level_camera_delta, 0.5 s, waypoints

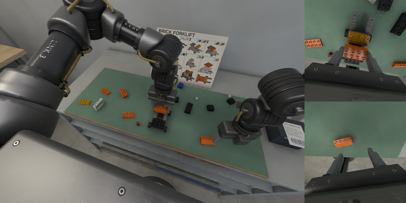R 291 485 183, 0 100 0, 100 0 -6, 70. L 42 478 338, 0 100 0, 95 0 -30, 62. Base. Head 19 52. Camera 584, 0 78 62, 100 0 0

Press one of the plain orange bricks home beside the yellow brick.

R499499500 L502502499500500499490 B500500500
